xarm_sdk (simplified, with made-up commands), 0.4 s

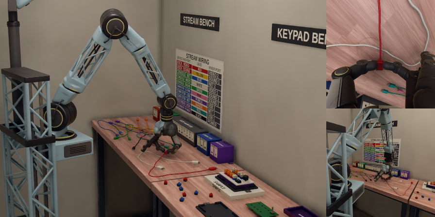R 546 -184 25, 7 11 -99, -48 87 7, 11, tips 0 -20 158, 30 112 168, 0 15 160, -30 111 168. Base. Camera -902 -2157 818, 57 79 -23, 81 -59 1
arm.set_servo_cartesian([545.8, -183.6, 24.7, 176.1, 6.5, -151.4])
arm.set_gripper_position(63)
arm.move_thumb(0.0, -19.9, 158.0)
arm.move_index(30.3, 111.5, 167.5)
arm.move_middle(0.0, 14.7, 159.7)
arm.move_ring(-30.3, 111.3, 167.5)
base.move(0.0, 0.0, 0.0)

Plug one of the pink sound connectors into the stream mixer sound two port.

arm.set_servo_cartesian([545.6, -183.3, 57.7, 176.0, 6.5, -151.4])
arm.set_gripper_position(0)
arm.move_thumb(0.0, -3.3, 147.9)
arm.move_index(30.3, 99.4, 174.9)
arm.move_middle(0.0, -10.1, 143.7)
arm.move_ring(-30.3, 98.8, 175.0)
base.move(-0.1, 0.0, 0.0)
